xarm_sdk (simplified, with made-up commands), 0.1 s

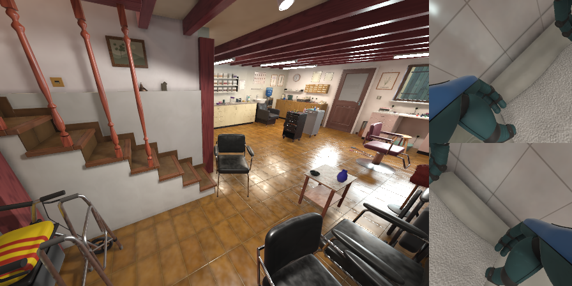R 725 -47 920, -17 0 -99, 99 2 -17, 33, tips 15 23 124, 21 71 125, 4 71 126. L 725 155 921, -20 0 -98, -98 2 20, 33, tips 15 -23 124, 21 -71 125, 4 -71 125. Base. Camera -65 3058 1580, -43 -81 -39, -88 47 1
right.set_servo_cartesian([724.6, -47.1, 920.5, -170.2, 0.0, 91.0])
right.set_gripper_position(290)
right.move_thumb(15.1, 23.0, 124.2)
right.move_index(20.8, 70.5, 125.3)
right.move_middle(4.4, 71.1, 125.5)
left.set_servo_cartesian([724.8, 155.1, 920.9, 168.3, -0.1, -91.1])
left.set_gripper_position(292)
left.move_thumb(15.5, -22.9, 124.4)
left.move_index(21.1, -70.6, 125.1)
left.move_middle(4.1, -71.0, 125.2)
base.move(0.0, 0.0, 0.0)

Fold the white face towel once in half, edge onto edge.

right.set_servo_cartesian([754.2, -45.5, 901.4, -170.6, -0.1, 91.4])
right.move_thumb(15.2, 22.5, 124.9)
right.move_index(20.9, 71.5, 126.1)
right.move_middle(4.4, 71.6, 125.6)
left.set_servo_cartesian([753.6, 153.0, 901.9, 167.6, 0.0, -92.1])
left.set_gripper_position(290)
left.move_thumb(15.4, -23.0, 124.4)
left.move_index(21.1, -70.9, 125.3)
left.move_middle(4.1, -71.4, 125.3)
